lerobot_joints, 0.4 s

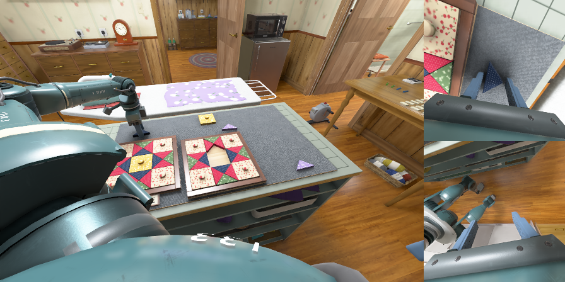R joints 110 52 -102 113 -64 88 4, 374 -184 175, -19 13 -97, 81 -55 -23, 75. L joints 91 93 -106 77 -87 75 -49, 324 640 22, 0 0 -100, 54 84 0, 49. Torso joints 397. Base. Head 38 43. Camera 94 52 470, 57 46 -68, 62 -78 0
{"right_j1.pos": 110.2, "right_j2.pos": 51.9, "right_j3.pos": -102.1, "right_j4.pos": 113.3, "right_j5.pos": -64.0, "right_j6.pos": 87.7, "right_j7.pos": 3.7, "right_grip.pos": 68, "left_j1.pos": 91.0, "left_j2.pos": 93.2, "left_j3.pos": -106.2, "left_j4.pos": 77.5, "left_j5.pos": -86.7, "left_j6.pos": 75.2, "left_j7.pos": -48.9, "left_grip.pos": 44, "t1.pos": 396.9, "forward.pos": 0.0, "left.pos": 0.0, "turn_left.pos": 0.0, "pan.pos": 38.5, "tilt.pos": 43.0}

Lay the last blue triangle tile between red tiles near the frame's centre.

{"right_j1.pos": 110.2, "right_j2.pos": 51.9, "right_j3.pos": -102.1, "right_j4.pos": 113.2, "right_j5.pos": -64.0, "right_j6.pos": 87.7, "right_j7.pos": 3.7, "right_grip.pos": 68, "left_j1.pos": 90.9, "left_j2.pos": 93.3, "left_j3.pos": -106.3, "left_j4.pos": 77.5, "left_j5.pos": -86.7, "left_j6.pos": 75.1, "left_j7.pos": -48.9, "left_grip.pos": 30, "t1.pos": 396.9, "forward.pos": 0.0, "left.pos": 0.0, "turn_left.pos": 0.0, "pan.pos": 38.5, "tilt.pos": 43.0}
